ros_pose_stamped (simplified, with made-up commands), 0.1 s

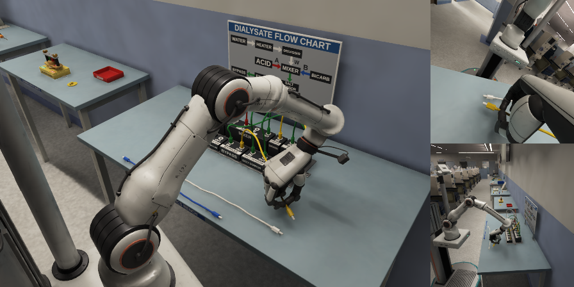R 546 18 48, -1 -3 -100, -97 23 0, 0, tips 25 56 154, 27 73 156, 9 61 99, -14 57 89, -30 56 80. Base. Camera -34 -521 836, 44 69 -57, 82 -56 -5
pose: {position: {x: 0.5456, y: 0.0184, z: 0.0479}, orientation: {x: 0.621, y: -0.784, z: 0.009, w: 0.011}}
gripper: {position: 0.0000}
thumb: {thumb_x: 0.0249, thumb_y: 0.0561, thumb_z: 0.1542}
index: {index_x: 0.0270, index_y: 0.0735, index_z: 0.1561}
middle: {middle_x: 0.0091, middle_y: 0.0612, middle_z: 0.0994}
ring: {ring_x: -0.0137, ring_y: 0.0574, ring_z: 0.0887}
little: {little_x: -0.0296, little_y: 0.0560, little_z: 0.0799}
base: {forward: 0.0000, left: 0.0000, turn_left: 0.000}

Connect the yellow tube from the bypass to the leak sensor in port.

pose: {position: {x: 0.5456, y: 0.0188, z: 0.0547}, orientation: {x: 0.621, y: -0.784, z: 0.009, w: 0.013}}
thumb: {thumb_x: 0.0272, thumb_y: 0.0746, thumb_z: 0.1438}
index: {index_x: 0.0302, index_y: 0.0566, index_z: 0.1451}
middle: {middle_x: 0.0092, middle_y: 0.0611, middle_z: 0.0955}
ring: {ring_x: -0.0137, ring_y: 0.0579, ring_z: 0.0847}
little: {little_x: -0.0291, little_y: 0.0568, little_z: 0.0768}
